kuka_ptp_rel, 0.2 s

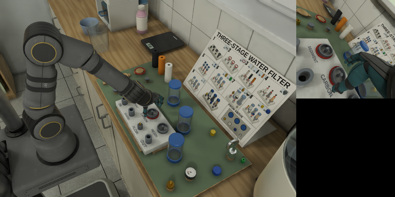R joints -10 10 -19 133 80 20 -102, 446 4 74, 1 0 -100, 94 35 0, 68, tips 12 -1 105, 18 79 106, 3 80 105. Torso joints 572. Base. Camera 133 -571 822, 32 61 -72, 89 -46 -1

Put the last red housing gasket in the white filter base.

PTP_REL {A1 -3.76, A2 0.58, A3 1.71, A4 -3.57, A5 -7.68, A6 0.31, A7 8.61}
GRIP(68.0)
